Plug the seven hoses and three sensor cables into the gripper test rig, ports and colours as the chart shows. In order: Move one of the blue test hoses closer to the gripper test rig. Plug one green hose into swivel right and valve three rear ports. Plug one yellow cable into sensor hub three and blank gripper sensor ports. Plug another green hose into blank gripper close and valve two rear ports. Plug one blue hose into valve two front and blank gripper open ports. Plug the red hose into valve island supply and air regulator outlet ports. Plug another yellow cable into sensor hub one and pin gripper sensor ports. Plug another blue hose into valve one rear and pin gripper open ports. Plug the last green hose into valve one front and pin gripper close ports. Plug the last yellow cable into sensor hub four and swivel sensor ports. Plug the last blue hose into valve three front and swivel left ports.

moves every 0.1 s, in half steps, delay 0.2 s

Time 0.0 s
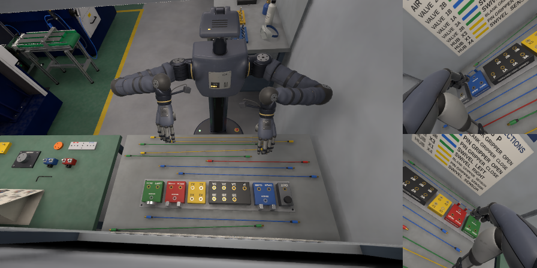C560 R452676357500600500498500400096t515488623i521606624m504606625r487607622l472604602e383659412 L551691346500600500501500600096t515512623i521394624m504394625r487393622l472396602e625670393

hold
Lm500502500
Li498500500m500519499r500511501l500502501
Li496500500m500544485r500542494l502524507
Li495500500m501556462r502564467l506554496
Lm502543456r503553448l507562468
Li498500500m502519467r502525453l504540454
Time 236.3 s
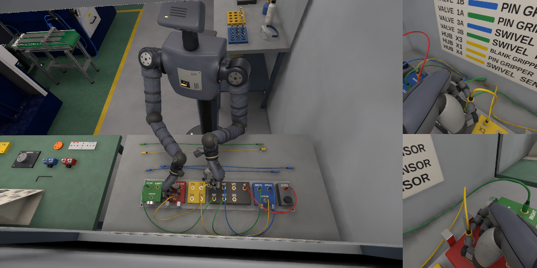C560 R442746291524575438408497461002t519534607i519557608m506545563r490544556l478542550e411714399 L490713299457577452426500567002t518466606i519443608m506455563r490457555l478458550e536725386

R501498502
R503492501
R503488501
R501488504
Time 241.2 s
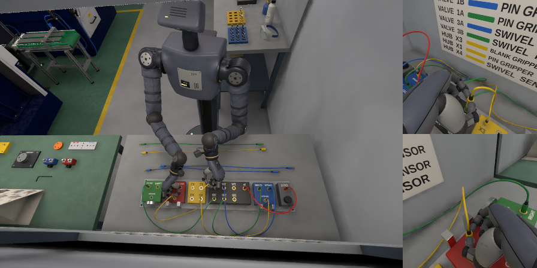C560 R442745292523575438408497461002t517534607i518557609m506545562r490543555l478542550e412714399 L490713299457577452426500567002t519466607i518443608m506455563r490457555l478458550e536725386

Rt502519489i504482487
Rt502520488i504480486
hold
hold
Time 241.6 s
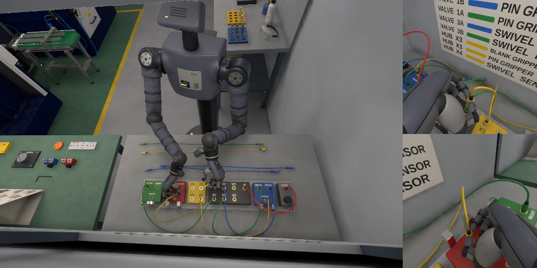C560 R442745291523575438408497461002t517534606i518557608m506545563r490543555l478542550e412714399 L490713299457577452426500567002t519466607i518443608m506455563r490457555l478458550e536725386

hold
hold
hold
R498506501
hold
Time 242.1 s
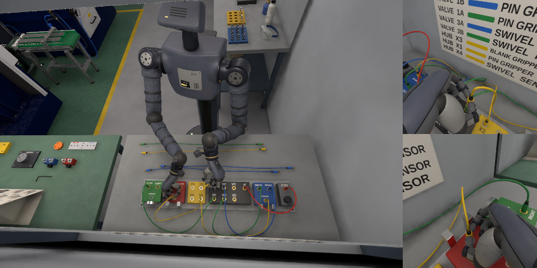C560 R442745291523575438408497461002t517534606i519557609m506545563r490543555l478542550e412714399 L490713299457577452426500567002t519466607i518443608m506455563r490457555l478458550e536725386

hold
hold
R498512501t504525484i505477481
R498518501t504526483i505476480
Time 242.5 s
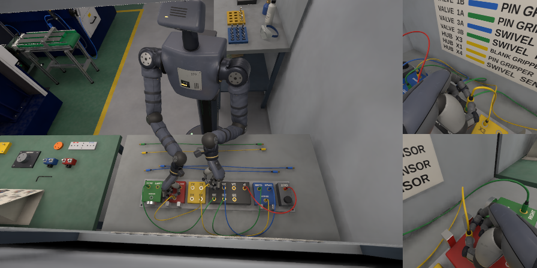C560 R442745292523575438408497461002t517534606i519557609m506545563r490543555l478542550e412714399 L490713299457577452426500567002t519466607i518443608m506455563r490457555l478458550e536725386

R498520501
R497520499
R496522499
R496524501
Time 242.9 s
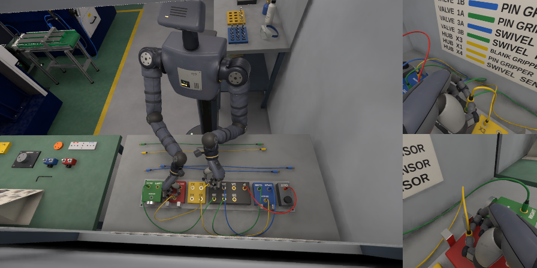C560 R442746292523575438408496461002t517534606i519557609m506545563r490543555l478542550e412714399 L490713299457577452426500567002t519466607i518443608m506455563r490457555l478458550e536725386

R498528501
R500528500
hold
hold
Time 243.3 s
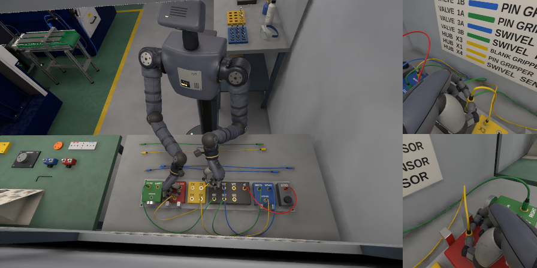C560 R442747292523575438408496461002t518534606i519557608m506545563r490543555l478542550e412714400 L490713299457577452426500567002t519466607i518443608m506455563r490457555l478458550e536725386

hold
R500510500
R501500502
R501496502
R501492502 Lt500491496i502509495
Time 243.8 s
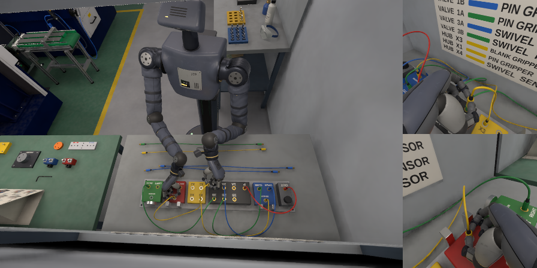C560 R442747292523575438408497461002t518534606i519557608m506545563r490543555l478542550e412714400 L490713299457577452426500567002t519466607i518443608m506455563r490457555l478458550e536725386

Rt503522486i505478483m500500499
Rt502521486i504479483
Rt503523484i505477481
Rt504526482i506475479
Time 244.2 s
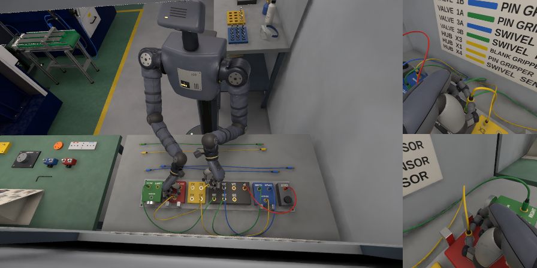C560 R442747292523575439408497462002t517534607i519557609m506545562r490543555l478542550e412714400 L490713299457577452426500567002t519466607i519443608m506455563r490457555l478458550e536725386

Rm500500501
hold
R500496500i506475478
R500504500
R500510500t502518489i504482487
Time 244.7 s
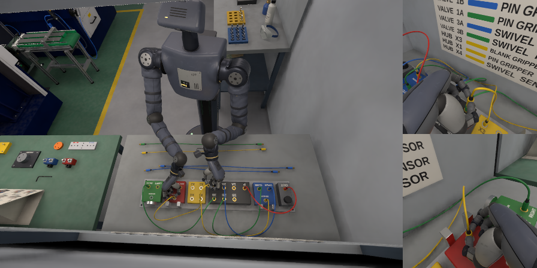C560 R442747292523575438408497462002t517535607i518557609m506545563r490543555l478542550e412714400 L490713299457577452426500567002t518466607i519443608m506455563r490457555l478458550e536725386

R500508500t501504498i501495498
R500504500t500499500i500501500
R500502500t500497500i500503500
R501500502t500496500i500504500
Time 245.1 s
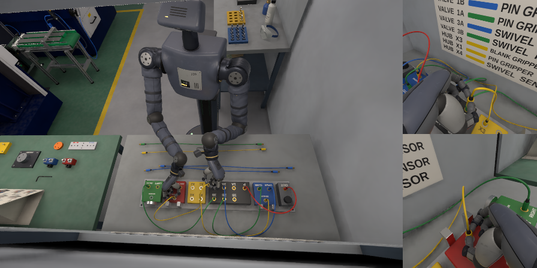C560 R442747292523575438408496462002t517534607i519557609m506545563r490543555l478542550e413714400 L490713299457577452426500567002t518466607i519443608m506455563r490457555l478458550e536725386

R497494505t500495501i499507500m500500501r500499501l500499501
R497488509t500496500i499506499m500499505r500498504l500498504e488500502
R493480517t500498500i499503499m500498507l501497504e483502505
R491472524t501500499m500498508r500498506l501498505e481504512
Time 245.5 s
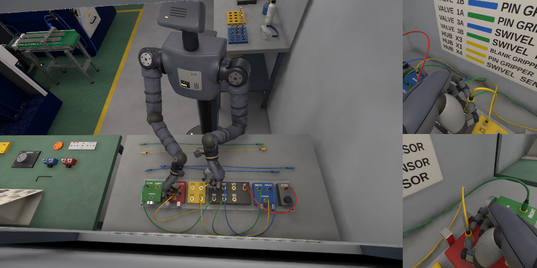C560 R442746292523575438408497461010t517530607i518563609m506545563r490543556l478542551e412714400 L490713299457577452426500567002t518466607i519443608m506455563r490457555l478458550e536725386

R489464533m500500506r500500504e476508518
R485454538m500500504r500500503e473508519 L499504504500496500500
R482446543r500500502l500500502e471506520 L495516510500484500500e497500499
R484442549502498499500m500500502r500500502e467506523 L489526518499472498500e494500500
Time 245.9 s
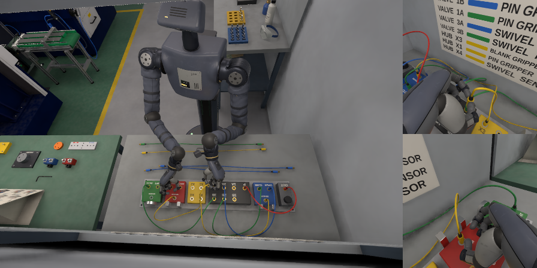C560 R440740297523575438408497462010t518529607i517565608m506543572r490541562l479539556e408715403 L490713299457577452426500567002t518466607i519443608m506455563r490457555l478458550e536725386

R490440562502490499500m500500501r500500502l500500502e460506527 L488532521497468499500e478506509
R496438573502482499500r500500502e452504532 L487534519497468499500
R500436578504478499500l501500502e450500533 L486538517499468498500
R493440576504476499500 L486544517499468498500
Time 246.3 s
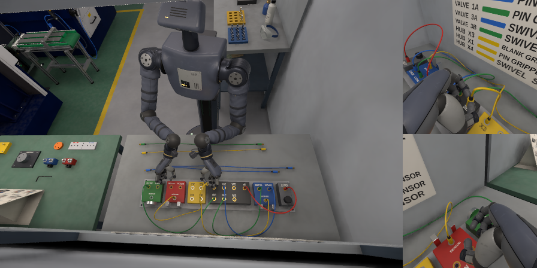C560 R438726311526576440410497457010t518529606i517565608m506543574r490541564l478539558e400717408 L488719302468576444413501550002t518466607i519443608m506455563r490457555l478458550e534726387

R473452565503476497500 L488552514497468499500
R461466550503478497500 L487558512497468499500
R473482527502486499500 L485560511498470501500
L486554509500474500500
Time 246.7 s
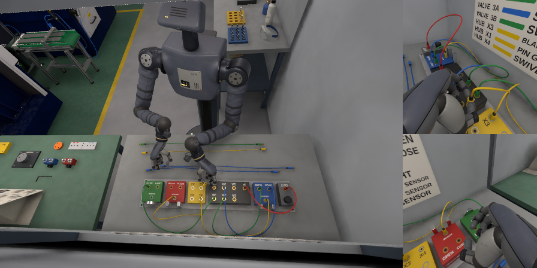C560 R434714326537576447419500442010t518529606i517565608m506543574r490541566l479539560e388716416 L486729305484576437404503527002t518466607i519443608m506455563r490457555l478458550e525727392

L493530504500484500500
hold
L503500501
hold
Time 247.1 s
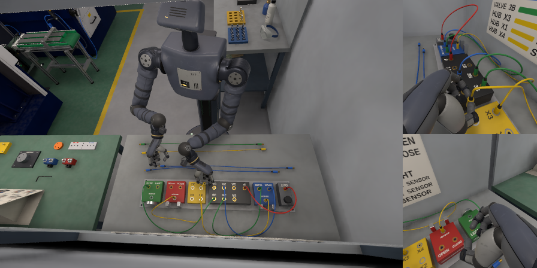C560 R432713329540577449421500438010t518529606i517565608m506543574r490541566l479539560e383715419 L484738307495575434401503512002t518466607i519443608m506455563r490457555l478458550e517727395

hold
hold
hold
hold
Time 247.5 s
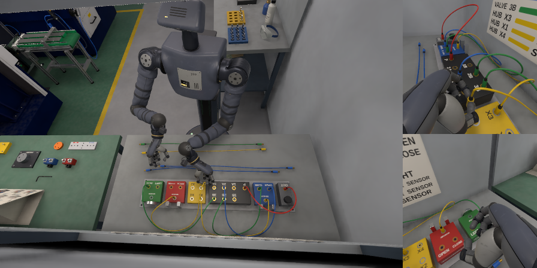C560 R432713329540577449421500439010t518529606i517565608m506543574r490541566l479539560e383715419 L484738307494575434401503512002t518466607i519443608m506455563r490457555l478458550e517727395

L481516492e504494473
L464532486e497490463
R499500498 L471532488t500490495i501510495e490494480
L486526496t500491495i501509495
L496516499
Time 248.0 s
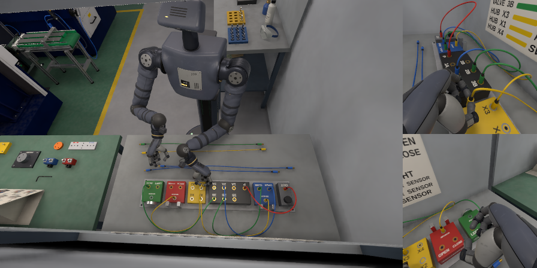C560 R432713329539577449421500439010t518529606i517565608m506543574r490541566l479539560e383715419 L481742305495575434401503512002t518466607i519443608m506455563r490457555l478458550e517726391

L501510502
L501508502
L499510503
L499512503t500489494i502511493
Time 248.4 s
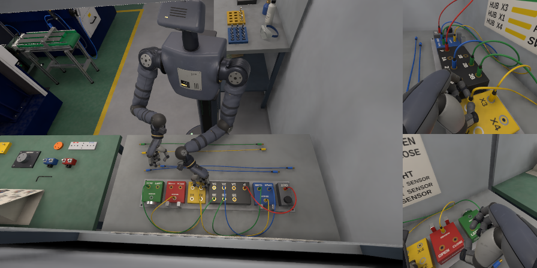C560 R432713329539577449421500439010t518529606i517565608m506543574r490541566l479539560e383715419 L479746305494575434401503512002t518466606i518443608m506455563r490457555l478458550e516726390

L499512503502502499500t500487493i503513492
Lt500486492i503515491
L500510500t501484491i504516489
Lt501482490i504518488
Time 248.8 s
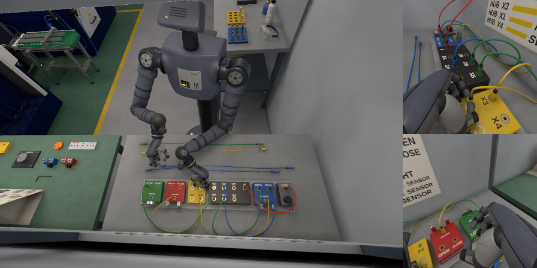C560 R432713329540577449421500439010t518529606i517565608m506543574r490541566l479539560e383715419 L479747305494575434401503512002t518466606i518443608m506455563r490457555l478458550e516726391

Lt501481489i504519487
hold
Lt502478487i505521485
L502512499t502476484i505523482
L502518499
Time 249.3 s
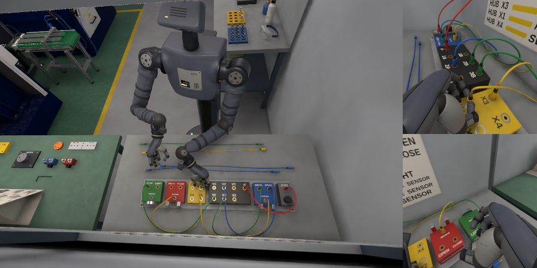C560 R432713329540577449421500439010t518529606i517565608m506543574r490541566l479539560e383715419 L479747305494575434401503513002t519466606i519443608m506455563r490457555l478458550e516726391

L502520499i506524482
L503520497
L501522497
L500522500
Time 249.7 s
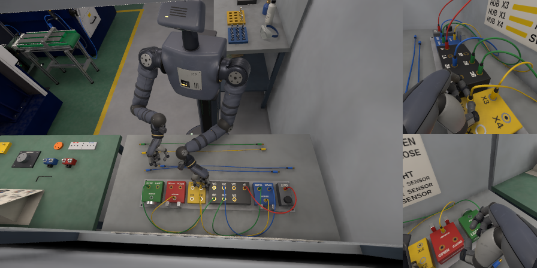C560 R432712329539577449421500439010t518529606i517565608m506543574r490541566l479539560e383715419 L479748305494575434401503513002t520466606i519443608m506455563r490457555l478458550e516727391

L500522500
L499524498
L499524498
hold
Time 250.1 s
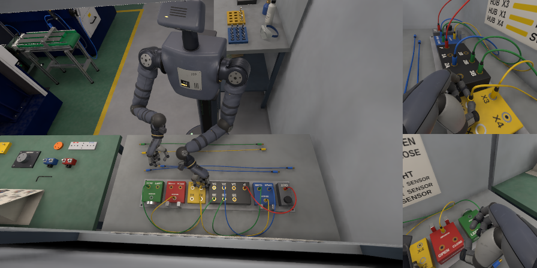C560 R432713329540577449421500439010t518529606i517565608m506543574r490541566l479539560e383715419 L479749305494575434401503513002t520466606i518443608m506455563r490457555l478458550e516727392

hold
L500512500
L501502502
L500496500
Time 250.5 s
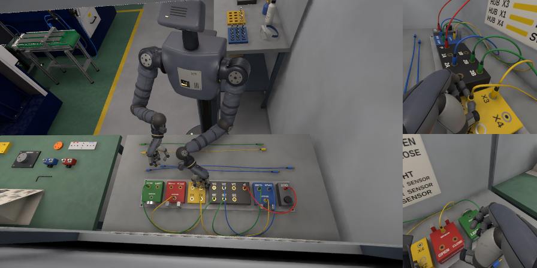C560 R432712329539577449421500439010t518529606i517565608m506543574r490541566l479539560e383715419 L479749305494574433401503512002t521466606i518442608m506455563r490457555l478458550e516727392

L500494500
hold
Lt501476482i506524480
hold
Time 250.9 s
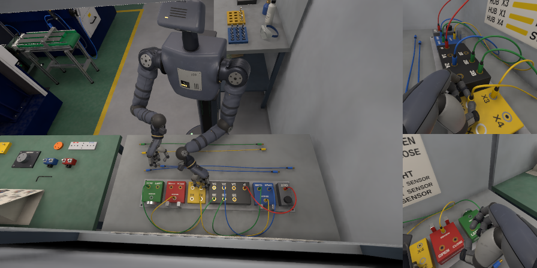C560 R432713328540577449421500439010t518529606i517565608m506543574r490541566l479539560e383715419 L479749305494576435401503513002t520466607i518443609m506455563r490457555l478458550e516727392

hold
L500504500
L501510502500500500500t501481487i505519486
Lt500493496i501507496
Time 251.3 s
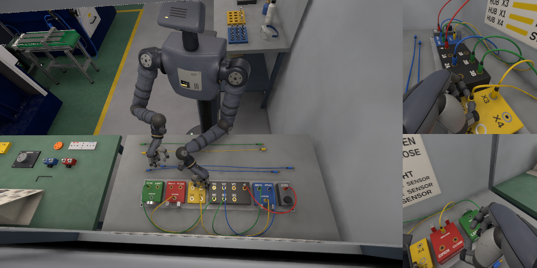C560 R432713328540577449421500439010t518529606i517565608m506543574r490541566l479539560e383715419 L479749305494576435401503513002t520466607i518443609m506455563r490457555l478458550e516727392

L500506500t500501500i500499500
L500504500t500503500i500498500
L501500502t500504500i500497500
L501496504t500505501i500496500
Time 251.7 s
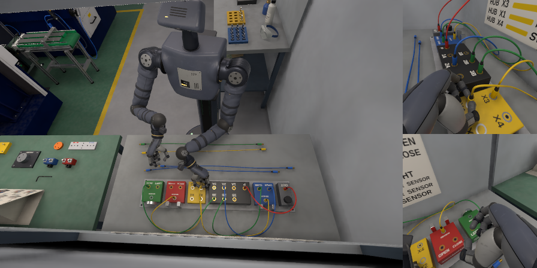C560 R432713329540577449421500439010t518529606i517565608m506543574r490541566l479539560e383715419 L479749305494575434401503513002t520465606i518443609m506455563r490457555l478458550e516727392

L502490508t498504500i499493499m500501505r500502504l500502504
L503482516t498502500i499495499m500501506r500501503l500501503
L503474524t498500500m500500506r500502507l501502506e510502505
L502464533m500500506r500501503l501501503
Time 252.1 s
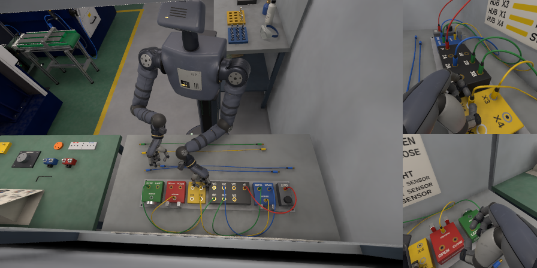C560 R432713328540577449421500439010t518529606i517565608m506543574r490541566l479539560e383715419 L479748306494576435401503513009t520471607i518438609m506455564r490457556l478459551e516727392

L504456539t499499500i500501500m500501505r500503504l500500502
L504450545m500501504r500502503l500500502
R497500503 L506444544501502497500r500501503
R482500510501498504500 L511440528507508489500m500500501
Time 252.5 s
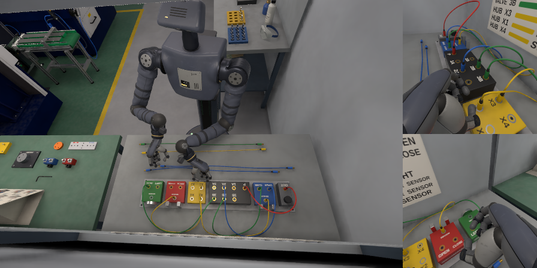C560 R432713328540577449421500439010t518529606i517565608m506543574r490541566l479539560e383715419 L479741312494576435401503513011t518471607i517435608m506456571r490459561l479461556e518728395

R469500516505498509500e468486510 L517440507512516479500r500499501l500500502e496496489
R462500518507496510500 L520440496515520474500r500499501e491496486
R459498517507496510500 L520442496517520474500r500499501l501500501e489496487
R461498515507496510500 L523448495517520476500e491496486
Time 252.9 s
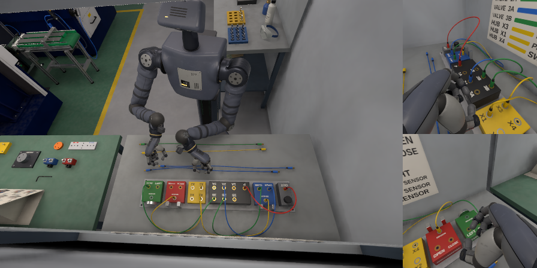C560 R428713331537579451422499438010t518529606i517565608m506543574r490541566l479539560e379713421 L482727319496579439403510520009t518470606i518435608m507457574r490460565l478461558e518728395

R464500512507496510500 L526458490515520476500r500500501e497496484
R464500505510496512500 L529468485515520474500e510496478
R465498501510496512500 L531478480515522474500e521494474
R463498501509496514500 L536488474515522476500e522498483
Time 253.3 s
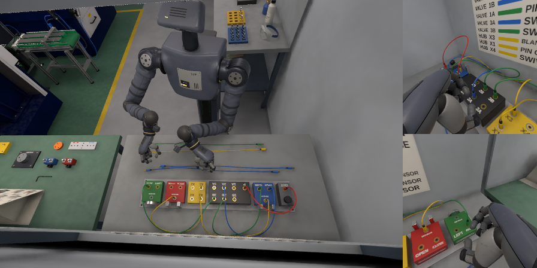C560 R419713334533584457424496435010t518529606i517565608m506543574r490541566l479539560e372709424 L488716318503587450410524537009t518470606i518436608m507457574r490460566l479461559e516727392

R463500503509494514500 L539494471515520476500e517500493
R463498503508494512500 L539498471515520474500e524498488
R463498501508496512500 L537498471515520474500e535494478
R465500501510496512500 L539498471515520476500
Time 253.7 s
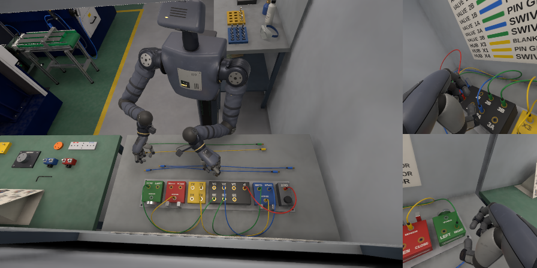C560 R411713335525590464427493432010t518529606i517565608m506543574r490541566l479539560e367705424 L496713313512591460423534554009t518470606i518436608m507457574r490460566l479461559e520726388

R465500501511496513500 L541500470515520476500
R466498500509496514500 L539500471515522476500
R465500501508496512500 L537498471515520476500
R463500501508494512500 L537498471515520476500e531492486
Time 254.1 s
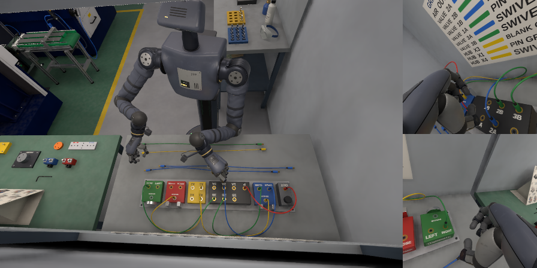C560 R402713335518594471430491429010t518529606i517565608m506543574r490541566l479539560e363700424 L505712307524592468441540570009t518470606i518436608m507457574r490460566l479461559e529725383

R463498503509494514500 L537498471515522476500e523496495
R465498503511496513500 L538500473515522476500e529494493
R465500501510496512500 L538500473515520476500
R465500501508496512500 L539500471515520474500
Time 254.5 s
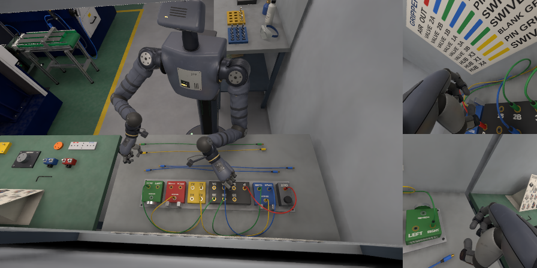C560 R394713336509597478434489426010t518529606i517565608m506543574r490541566l479539560e359696425 L514712300536590475461539583009t518470606i518436608m507457574r490460566l479461559e536723379

R465500501508496512500 L539500471515520474500
R463500501509496514500 L538500473515520476500
R465500503509494514500 L538498473514522477500
R465500503508494512500 L538500473515522476500
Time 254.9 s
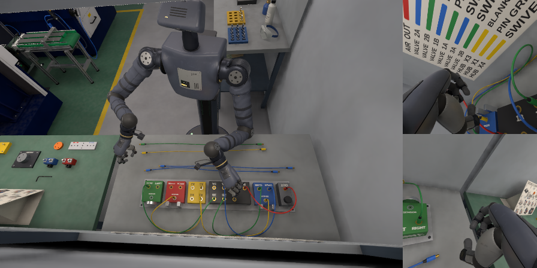C560 R387713336502599484437489423010t518529606i517565608m506543574r490541566l479539560e356693426 L522712295548585479479535591009t518470606i518436608m507457574r490460566l479461559e544720376

R465498501508496512500 L540500473515520476500
R465498501508496512500 L539500471515520476500
R465500503511496513500 L537500471515520476500
R463502503511496513500 L538500473515522476500
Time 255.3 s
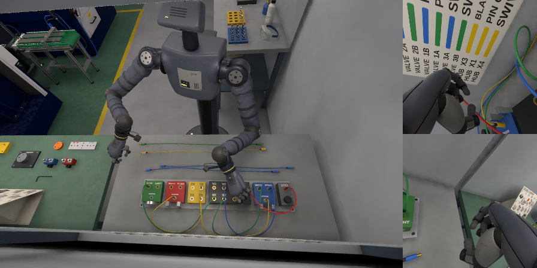C560 R377713337491599491442488420010t518529606i517565608m506543574r490541566l479539560e354689427 L532712288562576480503524597009t518470606i518436608m507457574r490460566l479461559e553715373

R465500501508496512500 L538500475515522476500
R465500501508494512500 L540500475515520476500
R467500502508494512500 L536502476514518479500
R480500502504498507500 L522500484508512487500
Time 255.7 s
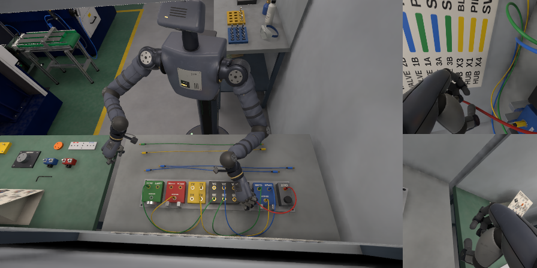C560 R369713338482598498445488417010t518529606i517565608m506543574r490541566l479539560e352686427 L541711282572566478522509597009t518470606i518436608m507457574r490460566l479461559e562710371

R494500500
hold
hold
hold
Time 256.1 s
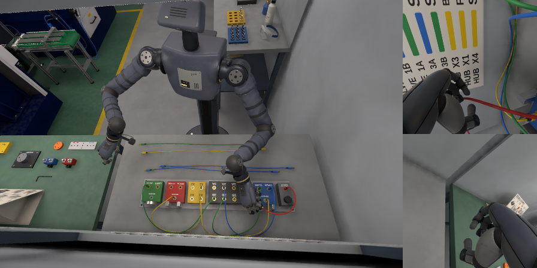C560 R364713338476597501448489415010t518529606i517565608m506543574r490541566l479539560e351685428 L546711278576560475531500595009t518470606i518436608m507457574r490460566l479461559e567707370

hold
hold
R503500501
hold
hold
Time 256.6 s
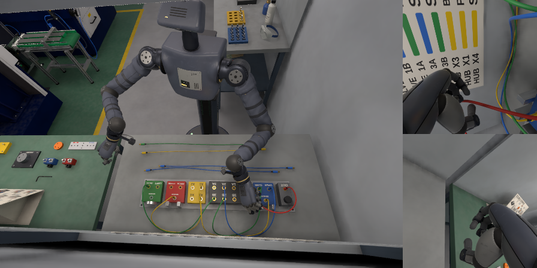C560 R364713338476597501448488415010t518529606i517565608m506543574r490541566l479539560e351685428 L546711278576560475531500595009t518470606i518436608m507457574r490460566l479461559e567707370

hold
B500500503
B499500511
R500500500 B497500523
R502500499 L504500501 B495500535
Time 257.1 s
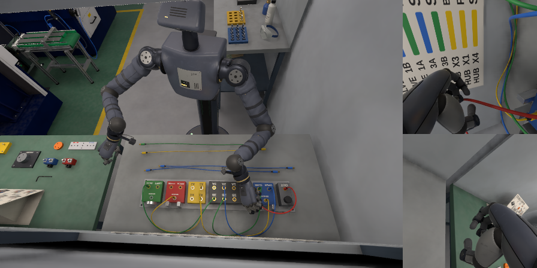C560 R365713337476597501449488415010t518529606i517565608m506543574r490541566l479539560e351685428 L547711279576560476530500595009t518470606i518436608m507457574r490460566l479461559e567707370

R504498499 B494500546
L505500503 B493500555
R504498499 B492500562
L503500501 B491499569
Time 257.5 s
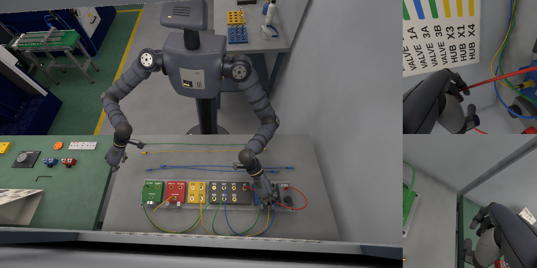C560 R379713326476597498459488410010t518529606i517565608m506543574r490541566l479539560e354685417 L567711290579560485519500598009t518470606i518435608m507457574r490460566l479461559e575707381

B491499573
Lm499499501 B491499575
B490499576
R500500500 Lm500500501 B490499575
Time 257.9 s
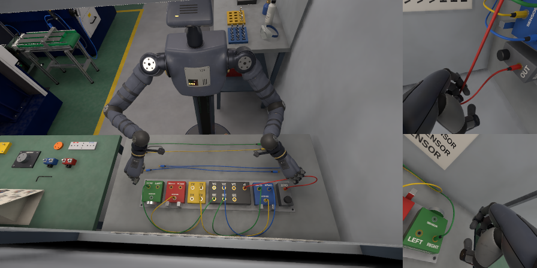C560 R404713313477597494476489404010t518529606i517565608m506543574r490541566l479539560e364685395 L595711312580560500501500600009t518470606i518436608m507457574r490460566l479461559e588707405

B491499571
B492499567
Li497508499 B493499562
B493499552
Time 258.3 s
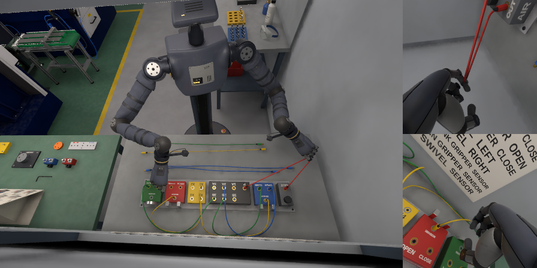C560 R436714303479597490498489401010t518529606i517565608m506543574r490541566l479539560e380685374 L618714342578561515483498598013t518470606i521428609m506456575r490460566l479461559e594708434

Li500501500 B494500540
R488506495 L489496491 B496500529
L486496490 B498500517
R495502497 L494500494 B499500505
